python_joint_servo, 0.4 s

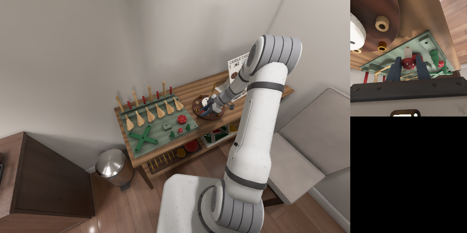R joints 8 44 106 48 49 41, 570 51 98, -3 57 -82, -100 -4 0, 28. Torso joints 532. Camera -2 159 776, 61 7 -79, 12 -99 0
arm.servo_j([0.147, 0.767, 1.854, 0.839, 0.852, 0.712])
arm.gripper.move(0.028)
torso.move(0.532)

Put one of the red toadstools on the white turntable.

arm.servo_j([0.219, 0.776, 1.787, 1.058, 0.668, 0.991])
arm.gripper.move(0.024)
